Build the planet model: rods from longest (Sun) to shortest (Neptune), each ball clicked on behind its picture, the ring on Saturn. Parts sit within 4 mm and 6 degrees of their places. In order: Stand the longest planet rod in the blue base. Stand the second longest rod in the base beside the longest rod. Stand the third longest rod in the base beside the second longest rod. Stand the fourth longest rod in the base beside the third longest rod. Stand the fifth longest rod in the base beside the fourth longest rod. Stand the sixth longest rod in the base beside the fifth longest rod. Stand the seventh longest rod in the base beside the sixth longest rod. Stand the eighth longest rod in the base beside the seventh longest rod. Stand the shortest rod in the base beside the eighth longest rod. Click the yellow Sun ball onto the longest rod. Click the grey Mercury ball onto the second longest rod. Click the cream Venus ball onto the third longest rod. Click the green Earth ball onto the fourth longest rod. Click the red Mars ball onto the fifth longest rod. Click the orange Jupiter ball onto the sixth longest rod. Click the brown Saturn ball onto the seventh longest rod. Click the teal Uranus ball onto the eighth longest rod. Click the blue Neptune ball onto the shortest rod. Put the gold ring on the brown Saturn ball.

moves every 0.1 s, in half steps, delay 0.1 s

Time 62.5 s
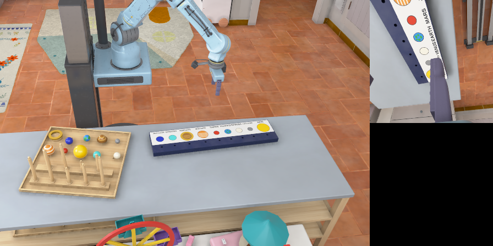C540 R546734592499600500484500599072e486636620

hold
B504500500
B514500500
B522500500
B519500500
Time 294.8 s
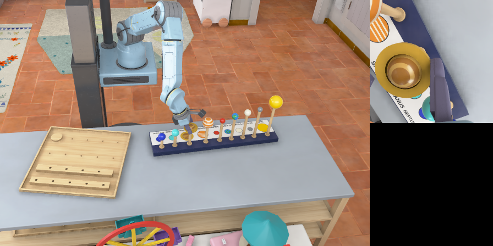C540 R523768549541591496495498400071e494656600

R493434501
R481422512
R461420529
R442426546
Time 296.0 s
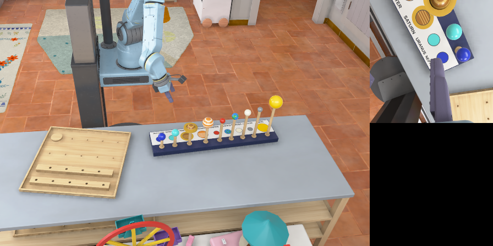C540 R502738565542591496495498400071e478630620

hold
hold
hold
hold
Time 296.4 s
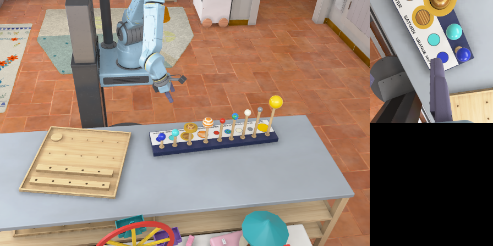C540 R502738565541591496495498400071e478630620

hold
hold
hold
hold
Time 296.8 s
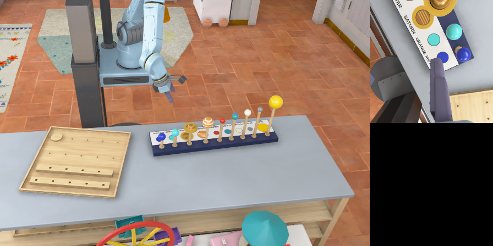C540 R502738565541591496495498400071e478630620

done
